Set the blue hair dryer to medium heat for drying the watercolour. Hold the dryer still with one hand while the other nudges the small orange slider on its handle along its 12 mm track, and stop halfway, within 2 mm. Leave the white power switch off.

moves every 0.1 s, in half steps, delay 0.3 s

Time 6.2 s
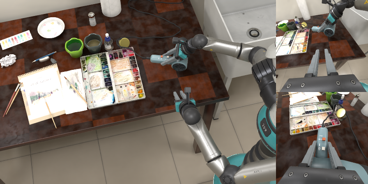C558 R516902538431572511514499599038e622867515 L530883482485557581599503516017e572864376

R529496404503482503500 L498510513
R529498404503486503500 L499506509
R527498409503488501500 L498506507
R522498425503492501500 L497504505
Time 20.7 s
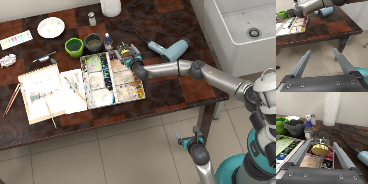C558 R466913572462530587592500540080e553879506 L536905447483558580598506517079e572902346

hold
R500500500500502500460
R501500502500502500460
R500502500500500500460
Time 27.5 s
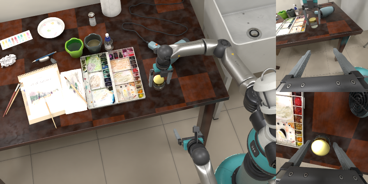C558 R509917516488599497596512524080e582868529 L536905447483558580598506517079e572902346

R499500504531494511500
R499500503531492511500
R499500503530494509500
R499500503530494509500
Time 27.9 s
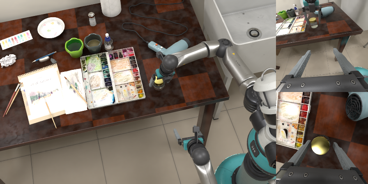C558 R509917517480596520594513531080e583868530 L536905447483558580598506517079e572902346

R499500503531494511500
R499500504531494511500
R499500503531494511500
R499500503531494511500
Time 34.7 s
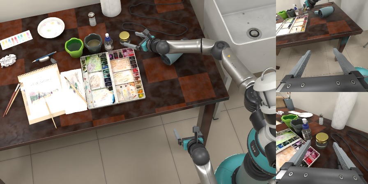C558 R477905581432541560566500575080e581871529 L536905447483558580598506517079e572902345

R553430455e548500512
R539444466e532500508
R526464477e518500505
R511484488e508500504
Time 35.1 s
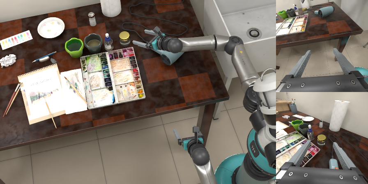C558 R489888570432541560566500575080e596869533 L536905447483558580598506517079e572903346

Re502500499
hold
hold
R500500500
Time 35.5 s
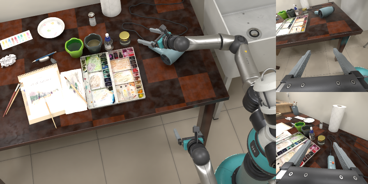C558 R494882566432542560566500575080e601869534 L536905447483558580598506517079e572902346

hold
hold
hold
hold
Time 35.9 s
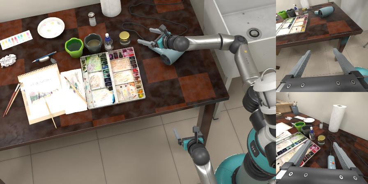C558 R494882566432542560566500575080e601869534 L536905447483558580598506517079e572902346

hold
hold
hold
hold
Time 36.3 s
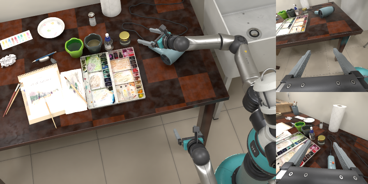C558 R494882566432542560566500575080e601869534 L536905447483558580598506517079e572902346

done
